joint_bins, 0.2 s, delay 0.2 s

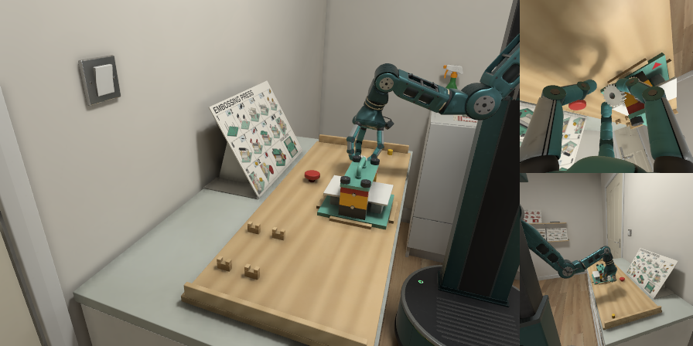R joints 75 25 86 -18 -97 -96, 225 -461 97, 40 -8 -91, 86 37 35, 37, tips 0 -26 153, 23 13 155, -25 14 155. Torso joints 732. Base. Camera 1312 -329 528, -83 -36 -42, -39 92 -1

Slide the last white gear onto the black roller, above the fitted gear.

138 128 124 152 119 140 38 128 128 128 128 128 128 128 128 128 128 128 128 128
